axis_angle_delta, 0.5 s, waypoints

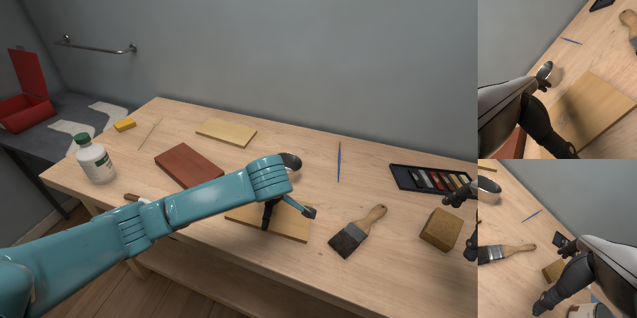R 500 -261 164, 0 0 -100, 100 0 0, 96, tips 15 -12 123, 21 106 124, 4 106 125. L 504 87 55, 0 8 -100, -100 -3 0, 96, tips 16 34 109, 22 -127 109, 4 -128 111. Base. Head 22 41. Camera 133 31 531, 70 28 -66, 37 -93 0

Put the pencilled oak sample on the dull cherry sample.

right position: 0.0 0.0 0.0; thumb: 0.0 0.0 0.0
left position: 0.1 0.2 -1.6; rotation: -0.24 0.12 0.96 0.1; thumb: 0.0 -0.3 0.2; index: 0.0 0.2 0.2; middle: 0.0 0.3 0.2
base: 0.0 0.0 0.0
